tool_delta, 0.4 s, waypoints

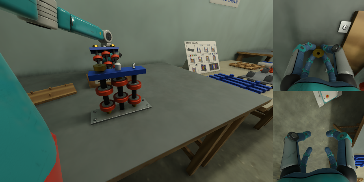R 399 -2 -89, 0 100 0, 42 0 91, 57, tips 0 -35 123, 35 0 123, 0 35 123, -35 0 123. L -188 203 620, 1 100 -5, 96 -3 -29, 23, tips 0 17 123, 18 0 123, 0 -19 123, -18 0 123. Base. Head 44 30. Camera 216, 0 50 87, 100 0 0

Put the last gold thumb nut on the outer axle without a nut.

R500500500500500500501t500500500i500500500m500500500r500500500 L518486448500500500484t500487492i481500489m500518490r519500489 B500500500
